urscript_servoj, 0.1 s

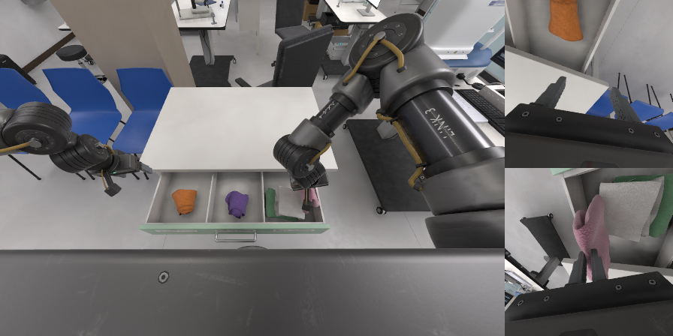R joints 100 1 -134 130 -75 -19 34, 398 -216 867, 24 -36 -90, 0 93 -37, 10. L joints 103 68 -118 132 -68 -25 -20, 425 411 921, 32 5 -95, -17 98 0, 80. Torso joints 751. Base. Camera 119 0 1433, 53 0 -85, 0 -100 0
servoj([1.7381, 0.0153, -2.3445, 2.2608, -1.3118, -0.3245, 0.5876]) # right
rq_move(232) # right
servoj([1.7962, 1.1806, -2.0632, 2.3045, -1.1886, -0.4341, -0.3405]) # left
rq_move(70) # left
set_torso([0.751])
set_base([0.000, 0.000, 0.0000])

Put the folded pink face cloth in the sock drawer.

servoj([1.7095, -0.0072, -2.3526, 2.2380, -1.3180, -0.3395, 0.6035]) # right
rq_move(243) # right
set_base([0.000, 0.000, -0.0001])
